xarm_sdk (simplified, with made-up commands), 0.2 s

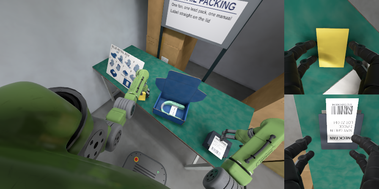R 436 -377 139, 0 0 -100, 26 97 0, 79, tips 18 -48 147, 18 48 147, -18 47 147, -18 -48 147. L 589 274 15, 0 0 -100, -34 94 0, 66, tips 18 42 147, 18 -40 146, -18 -41 146, -18 40 146. Base. Camera 98 32 791, 52 26 -81, 44 -90 0
right.set_servo_cartesian([435.8, -377.1, 139.0, -180.0, -0.2, 165.0])
right.set_gripper_position(535)
right.move_thumb(18.2, -47.8, 147.2)
right.move_index(18.4, 47.5, 146.9)
right.move_middle(-18.4, 47.5, 146.7)
right.move_ring(-18.4, -47.8, 146.9)
left.set_servo_cartesian([589.3, 273.8, 14.6, -180.0, 0.1, -160.3])
left.set_gripper_position(448)
left.move_thumb(18.5, 42.0, 146.5)
left.move_index(18.4, -40.4, 146.4)
left.move_middle(-18.4, -40.6, 146.4)
left.move_ring(-18.4, 40.2, 146.4)
base.move(0.0, 0.0, 0.0)

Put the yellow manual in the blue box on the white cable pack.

right.set_servo_cartesian([436.1, -376.9, 138.9, -180.0, -0.2, 165.0])
right.set_gripper_position(537)
right.move_thumb(18.2, -47.9, 147.2)
right.move_index(18.4, 47.4, 146.8)
right.move_middle(-18.4, 47.2, 146.7)
right.move_ring(-18.4, -47.5, 146.9)
left.set_servo_cartesian([588.5, 273.7, 12.4, -180.0, -0.1, -160.3])
left.set_gripper_position(449)
left.move_thumb(18.5, 38.6, 146.6)
left.move_index(18.4, -40.9, 146.2)
left.move_middle(-18.4, -41.2, 146.3)
left.move_ring(-18.4, 40.5, 146.3)
base.move(0.1, 0.1, 0.0)
